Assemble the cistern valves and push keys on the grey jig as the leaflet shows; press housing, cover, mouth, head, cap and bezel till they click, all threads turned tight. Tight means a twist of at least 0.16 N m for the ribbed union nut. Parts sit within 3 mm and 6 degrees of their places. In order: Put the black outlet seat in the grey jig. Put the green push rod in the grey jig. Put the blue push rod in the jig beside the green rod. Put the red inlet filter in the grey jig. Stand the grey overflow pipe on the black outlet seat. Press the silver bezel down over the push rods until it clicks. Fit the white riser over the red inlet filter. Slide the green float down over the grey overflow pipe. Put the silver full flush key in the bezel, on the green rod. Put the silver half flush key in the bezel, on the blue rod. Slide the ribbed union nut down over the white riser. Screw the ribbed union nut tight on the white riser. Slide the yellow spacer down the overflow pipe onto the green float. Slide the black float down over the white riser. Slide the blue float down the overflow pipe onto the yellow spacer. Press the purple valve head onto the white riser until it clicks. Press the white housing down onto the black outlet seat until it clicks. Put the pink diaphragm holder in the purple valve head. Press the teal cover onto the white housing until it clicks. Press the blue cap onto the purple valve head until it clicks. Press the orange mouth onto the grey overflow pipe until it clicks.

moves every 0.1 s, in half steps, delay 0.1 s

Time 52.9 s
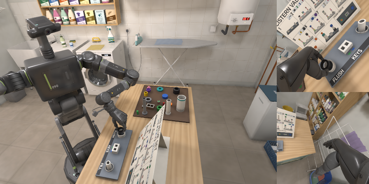C535 R383585328500600500559500419096t515488623i521606624m504606625r487607622l472604602e307582365 L461685415500600501412500548021t515479624i515431625m506455563r490457556l478458551e478641495

hold
hold
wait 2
L499498504
hold
hold
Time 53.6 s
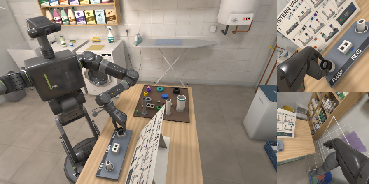C535 R383585329500600500559500419096t515488623i521606624m504606625r487607622l472604602e307582365 L461685415500600501412500548021t515479624i515431625m506455563r490457556l478458551e478641496

hold
L503506500
L504514498
L501520498
L500518500
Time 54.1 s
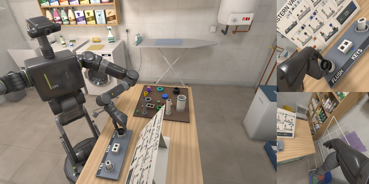C535 R383585329500600500559500419096t515488623i521606624m504606625r487607622l472604602e307582365 L461688414500600501413500548021t515479624i515431625m506455563r490457556l478458551e478642496

L499512502
hold
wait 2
Lt500491499i501508499
Lt500501500i500501500
Li500499500
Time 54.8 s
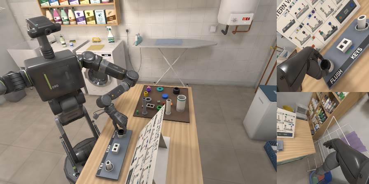C535 R383585329500600500559500419096t515488623i521606624m504606625r487607622l472604602e307582365 L461690414500600501412500548021t515479624i515430625m506455563r490457556l478458551e477643496

L500494503t500502500i500499500
L499480504499496502500t500501500i500498500
L503462507499492502500t500502500i500498500
L509444521496480499500t500504500i500495500m500501504r500500503l500502503
L521434537493470500500t500503500i500495500m500501506r500501504l500501503
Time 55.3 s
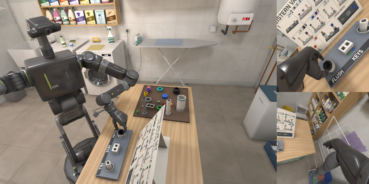C535 R383585329500600500559500419096t515488623i521606624m504606625r487607622l472604602e307582365 L462683416500600499409500543027t515483624i515426625m506455563r490458556l478458551e478641496

L526432553492464501500m500500506r500502507l501502506e515476528
L529438563492462501500m500500506l500500504e516474536
L531450571491462499500m500500505r500500504l500500503e513478544
L530462575491462499500m500501504r500500502l500500502e513474551
L528474579492462501500r500500502e515460558
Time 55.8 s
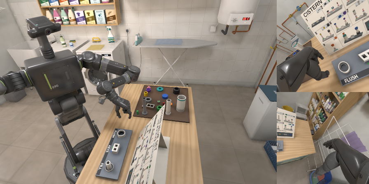C535 R383585329500600500559500419096t515488623i521606624m504606625r487607622l472604602e307582365 L469670431501600491401503512030t515485624i515423625m506456573r490459564l478460557e481635506

L526484580492462501500e515452562
L526492580492462501500m500500501r500500502l501500501e507462566
L528498581492464501500
L531508584492464501500
L536518584493464500500l500501501
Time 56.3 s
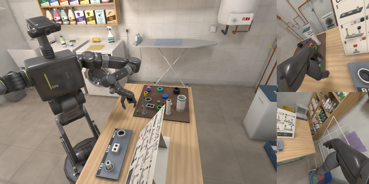C535 R383585329500600500559500419096t515488623i521606624m504606625r487607622l472604602e307582365 L476668451504599484402501479030t515485624i515423625m506457574r490459566l479460559e482626524

L540532578493466500500
L546546567494472501500
L535552544497482500500
L521548522
L508530506
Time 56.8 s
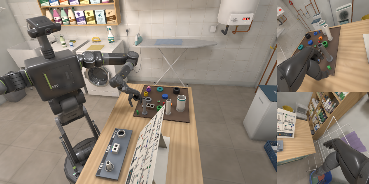C535 R383585329500600500559500419096t515488623i521606624m504606625r487607622l472604602e307582365 L485679465508598481408499460030t515485624i515423625m506457574r490459566l478461560e479623539

hold
hold
hold
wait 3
L497498498
hold
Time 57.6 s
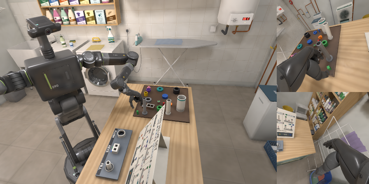C535 R383585329500600500559500419096t515488623i521606624m504606625r487607622l472604602e307582365 L486681465508598481408499460030t515485624i515423625m506457574r490459566l478461560e479623538

hold
L499498502
hold
Lt500497500i501503500
Lt500491500i501509500
Lt500488500i500512500
Lt500498500i500502500
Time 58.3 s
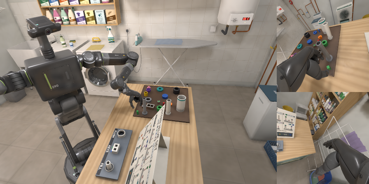C535 R383585329500600500559500419096t515488623i521606624m504606625r487607622l472604602e307582365 L486681465508598481408499460019t515477624i515430625m506457574r490459566l478461560e479624538

Lt501493499i501507499m500500498r500500498l500500499
Lt500498500i500503500m500499500r500501500l501500500
L499500502t500497500
L498512499m500500501r500500501
L498526499498502499500t500492498i501508498m500500499r500499498l500500499
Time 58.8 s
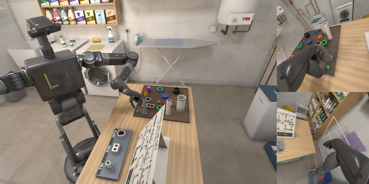C535 R383585329500600500559500419096t515488623i521606624m504606625r487607622l472604602e307582365 L486682465508598481408499460013t515473624i515435626m506456574r490460566l479461560e479624538

L497538500498504499500t500499500i500502500m500501500r500499500l499500500
L497542500i500498500
L497538500m500500501r500500501l500500501
L498528499l501500500
L499514502
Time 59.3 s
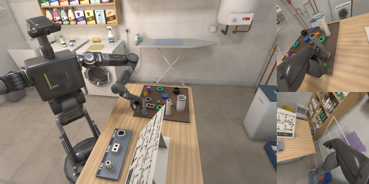C535 R383585329500600500559500419096t515488623i521606624m504606625r487607622l472604602e307582365 L486691464508598480408500462011t515472624i516435625m507457574r490459566l478461560e478627538

L499504502
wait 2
Lt500495500i500504500
hold
Lt500495500i500504500
Lt500496500i500504500
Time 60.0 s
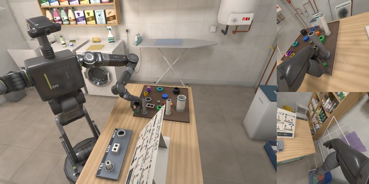C535 R383585329500600500559500419096t515488623i521606624m504606625r487607622l472604602e307582365 L486692464508598480408500462006t515468624i516438625m507456574r490459566l479461560e478627538

Lt500496500i500504500
Li500504500
Lt500499499i500502499
L498494499t500495498i501506498m500500498r500500498l500500499
L495476497501502498500t500493498m500500497r500500497l500500497
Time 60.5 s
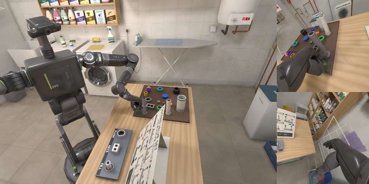C535 R383585329500600500559500419096t515488623i521606624m504606625r487607622l472604602e307582365 L486692464508598480408500462002t515466624i516441625m507456574r490459566l479461559e478627538

L490454490500504500500m500500497l501500497
L476436468500510500500m500500497r500500497e510492475
L461430445500516500500t501494498i501506498m500500497r500500497l501499498e514506449
L450434422500520500500m500500497l500500498e517522424
L447442413500522500500m500500497r500500497l500500498e515528407
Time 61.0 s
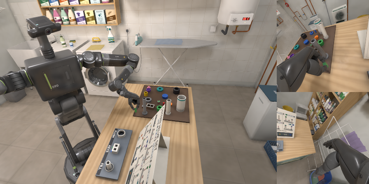C535 R383585329500600500559500419096t515488623i521606624m504606625r487607622l472604602e307582365 L480679457506598480405500469001t515465624i516441625m507456570r490460561l479461556e481628529

L449450402500522500500m500500497l500500498e511528395
L453460400500522500500e506518391
L457468395500524500500m500500497r500499498l500499499e505496390
L461476393500524500500e505470393
L463484390500522500500e503456396
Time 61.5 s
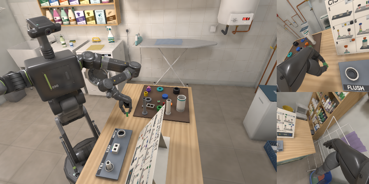C535 R383585329500600500559500419096t515488623i521606624m504606625r487607622l472604602e307582365 L469669431502598480401500489001t515465624i516442625m507456565r490459558l479460553e483629502

L465492391498522499500r499499499l500499499e491470403
L465504391498522499500e482492411
L465516394499524502500e473506417
L466532400499522502500e471516427
L468542411497522500500e470520439
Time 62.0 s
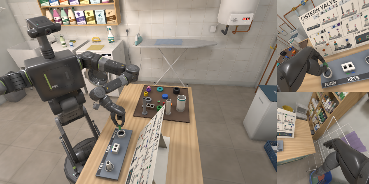C535 R383585328500600500559500419096t515488623i521606624m504606625r487607622l472604602e307582365 L460670403498598480400500508001t515465624i516442625m507456565r490458557l478459552e478627479

L475550435498518499500
L485546462498514499500
L493530485497508500500
hold
hold
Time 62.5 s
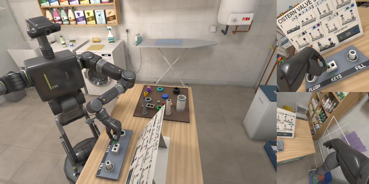C535 R383585328500600500559500419096t515488623i521606624m504606625r487607622l472604602e307582365 L455680391496598480402500520001t515465624i516442625m507456565r490458557l478459552e474631473

hold
hold
hold
hold
L502498504
hold
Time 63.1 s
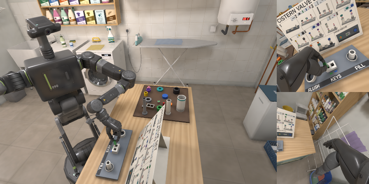C535 R383585328500600500559500419096t515488623i521606624m504606625r487607622l472604602e307582365 L455680391496598479402500520001t515465624i516442625m507456565r490458557l478459552e475631473

hold
hold
L500506503500500497500
L500514503500500493500
L499518502
L499518502
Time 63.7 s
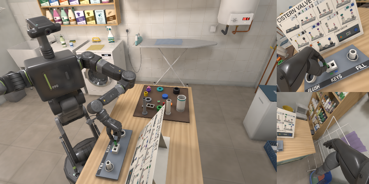C535 R383585329500600500559500419096t515488623i521606624m504606625r487607622l472604602e307582365 L456682391498598479402503520001t515465624i516442625m507456565r490458557l478459552e474632473

L498520503498500499500
L499520504
L500518503
L500516503
L499510502
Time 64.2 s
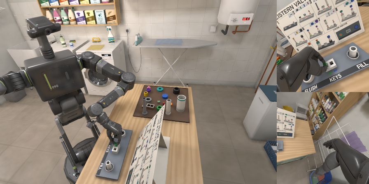C535 R383585329500600500559500419096t515488623i521606624m504606625r487607622l472604602e307582365 L456687391499598479402504520001t515465624i516442625m507456565r490458557l478459552e473635474

hold
hold
L500498503
hold
Lt501497499i500503499
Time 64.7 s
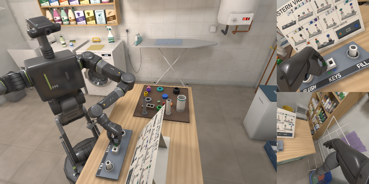C535 R383585328500600500559500419096t515488623i521606624m504606625r487607622l472604602e307582365 L455689391499598479402504520001t515465624i516442625m507456565r490458557l478459552e473635473

Lt499500500i500501500
Lt500501500i500499500
Lt500502500i500498500
L504488505t500502500i500498500
L510472510500498500500t500503500i499497500e509480504
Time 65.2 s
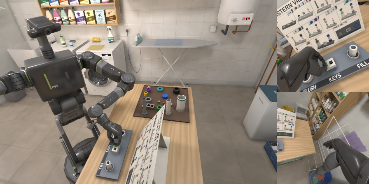C535 R383585328500600500559500419096t515488623i521606624m504606625r487607622l472604602e307582365 L456688391499598479402504520004t515467624i516440625m507456565r490458557l478459552e473635474

L527460527502496501500t500503500i499496500m500500502r500500502l500500502
L551458549503494500500t500503500m500501505r500501504l500501504
L573460567504492501500m500500504l500501503
L581464575503492502500i500499500e538468584
L581466575502492501500t500501500m499500502r500500502l500500502e533466585
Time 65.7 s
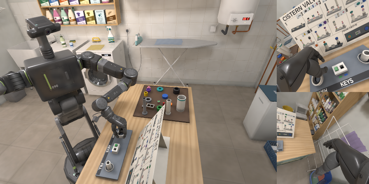C535 R383585328500600500559500419096t515488623i521606624m504606625r487607622l472604602e307582365 L467680401500598481401503516010t515471624i515435625m507457569r490459561l478460555e480628487

L580466577502492501500e526468587
L579468576503492500500m500500502r500500502e521470588
L579468576504492501500m500500502r500500502l501500502
L578468577504490501500m500500502r500500502
L578468577502490501500m500500502r500500502
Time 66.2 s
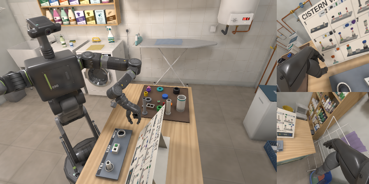C535 R383585329500600500559500419096t515488623i521606624m504606625r487607622l472604602e307582365 L487672420500599483400502509011t515471624i515435625m506457571r490459564l478460558e485621509

L576470579503490500500m500500502l500501501
L578468580504490501500m500500502r500501501
L575470581504490501500
L574470582504488501500l501500500
L572472581504486501500e487474560
